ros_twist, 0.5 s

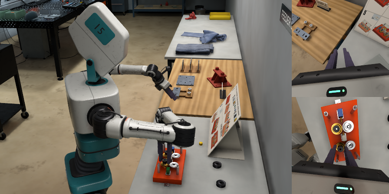R 353 -105 73, -1 -1 -100, 67 -74 0, 34. L 594 379 163, 56 11 -82, 20 -98 1, 25. Base. Camera -121 -1372 1059, 26 87 -43, 95 -31 -3

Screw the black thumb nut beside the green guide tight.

right_twist: {linear: {x: -0.001, y: 0.000, z: -0.001}, angular: {x: 0.01, y: 0.00, z: 2.03}}
right_gripper: {position: 0.034}
left_twist: {linear: {x: 0.000, y: 0.000, z: -0.001}, angular: {x: 0.00, y: 0.00, z: 0.00}}
left_gripper: {position: 0.025}
cmd_vel: {linear: {x: 0.000, y: 0.000}, angular: {z: 0.000}}
